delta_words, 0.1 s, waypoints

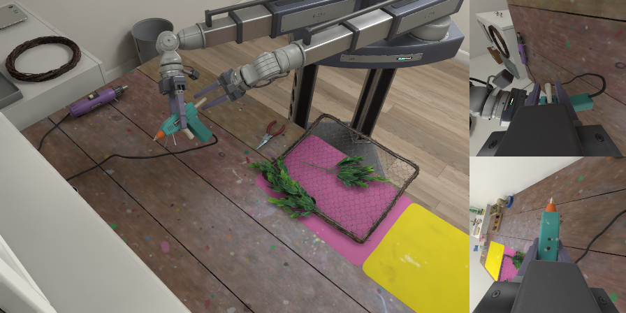R -159 784 781, 15 65 -74, -59 66 46, 32. L -100 774 878, -78 61 11, 53 75 -40, 30. Camera 959, 0 76 65, 100 0 0

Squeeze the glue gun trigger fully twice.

R right 1 tipaway 0 close 31 L right 25 up 25 near 15 tipaway 4 tipleft 6
